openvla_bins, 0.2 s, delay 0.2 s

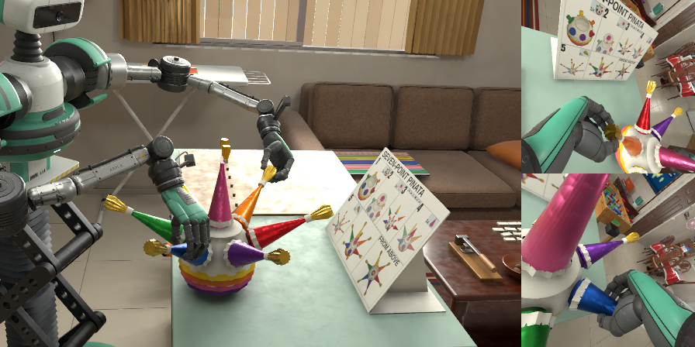R -160 165 1278, -18 95 24, 86 28 -43, 31, tips 15 24 124, 21 71 125, 4 68 125, -13 65 121, -28 83 109. L 29 -6 1591, -39 59 -71, -76 -64 -10, 22, tips 15 -25 124, 21 -64 125, 4 -60 126, -13 -56 122, -28 -58 109. Base. Camera 801, 7 -92 -37

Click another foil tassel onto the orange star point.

128 128 128 128 128 128 43 128 128 128 128 128 128 128 128 128 128 128 128 128 128 128 128 128 128 128 128 128 17 128 128 128 128 128 128 128 128 128 128 128 128 128 128 128 128 128 128
